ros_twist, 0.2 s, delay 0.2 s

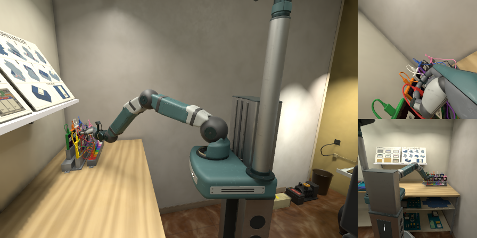R 800 -377 188, 99 13 -6, 13 -99 -2, 0, tips 16 36 106, 18 58 108, 6 45 63. Base. Camera 251 696 501, -6 -98 -20, -100 6 3

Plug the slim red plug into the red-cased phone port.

twist: {linear: {x: 0.007, y: 0.002, z: -0.005}, angular: {x: 0.04, y: -0.01, z: 0.00}}
gripper: {position: 0.000}
thumb: {thumb_x: 0.000, thumb_y: 0.000, thumb_z: 0.000}
index: {index_x: 0.000, index_y: 0.000, index_z: 0.000}
middle: {middle_x: 0.000, middle_y: 0.000, middle_z: 0.000}
cmd_vel: {linear: {x: 0.000, y: 0.000}, angular: {z: 0.00}}
